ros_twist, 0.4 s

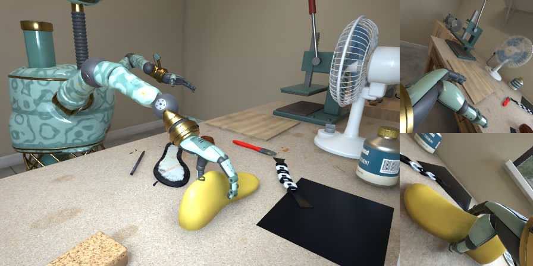R 489 -538 27, 17 -17 -97, 71 -66 24, 63, tips 13 1 104, 18 77 105, 3 77 105. L 418 88 131, 37 -88 -30, -88 -43 19, 81, tips 13 10 103, 18 -89 104, 3 -89 105. Camera 418 -1004 307, 6 94 -32, 100 -5 4

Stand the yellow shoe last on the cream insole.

right_twist: {linear: {x: 0.000, y: 0.000, z: -0.004}, angular: {x: 0.00, y: 0.00, z: 0.00}}
right_gripper: {position: 0.055}
right_thumb: {thumb_x: -0.001, thumb_y: 0.014, thumb_z: 0.001}
right_index: {index_x: 0.000, index_y: -0.010, index_z: 0.000}
right_middle: {middle_x: 0.000, middle_y: -0.014, middle_z: 0.000}
left_twist: {linear: {x: 0.000, y: 0.000, z: 0.000}, angular: {x: 0.00, y: 0.00, z: 0.00}}
left_gripper: {position: 0.081}
left_thumb: {thumb_x: 0.000, thumb_y: 0.000, thumb_z: 0.000}
left_index: {index_x: 0.000, index_y: 0.000, index_z: 0.000}
left_middle: {middle_x: 0.000, middle_y: 0.000, middle_z: 0.000}
